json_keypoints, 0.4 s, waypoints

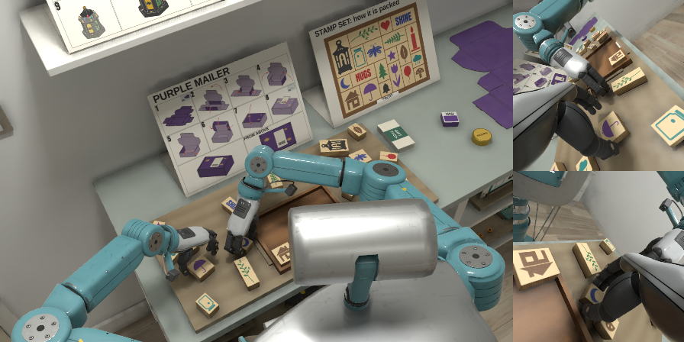R 493 55 46, 1 0 -100, -54 84 0, 35, tips 15 21 124, 21 71 126, 4 72 125. L 476 177 72, 0 0 -100, -38 93 0, 66, tips 15 -6 124, 21 -87 125, 4 -87 125. Base. Camera -226 267 1182, 61 -22 -76, -39 -92 -5
{"right": {"points": [492.4, 54.0, 165.9, 508.0, 31.2, 45.8, 478.3, 77.9, 45.9], "thumb": [15.5, 21.1, 124.4], "index": [21.0, 71.0, 125.6], "middle": [4.2, 71.8, 125.2]}, "left": {"points": [475.9, 177.4, 192.4, 459.4, 217.1, 72.4, 491.8, 137.3, 72.4], "thumb": [15.1, -6.3, 124.4], "index": [21.3, -87.3, 125.4], "middle": [4.2, -87.4, 125.5]}, "base": [0.0, 0.0, 0.000]}

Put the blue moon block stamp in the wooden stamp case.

{"right": {"points": [492.6, 53.6, 166.2, 502.4, 40.0, 46.2, 484.4, 68.3, 46.2], "thumb": [14.5, 23.2, 124.5], "index": [21.0, 66.2, 125.8], "middle": [4.3, 63.3, 125.3]}, "left": {"points": [475.8, 177.3, 192.4, 459.2, 217.3, 72.5, 491.8, 137.1, 72.4], "thumb": [15.3, -5.8, 124.3], "index": [21.3, -86.7, 125.4], "middle": [4.2, -87.6, 125.5]}}
